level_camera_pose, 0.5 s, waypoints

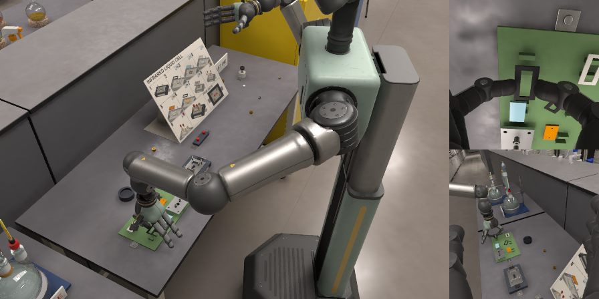R -9 651 1375, -72 7 -69, -69 5 72, 126, tips 0 -75 145, 23 74 147, 0 74 147, -23 74 147. L -232 1103 814, 0 100 0, -89 0 46, 16, tips 0 19 129, 23 -85 142, 0 -15 130, -23 -88 141. Base. Camera 1146, 0 67 74, 100 0 0
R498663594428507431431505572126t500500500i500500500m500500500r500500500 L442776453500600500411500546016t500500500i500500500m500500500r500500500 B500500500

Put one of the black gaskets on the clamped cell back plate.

L450768477500600501411500546001t500498498i500499500m500502499r500495497
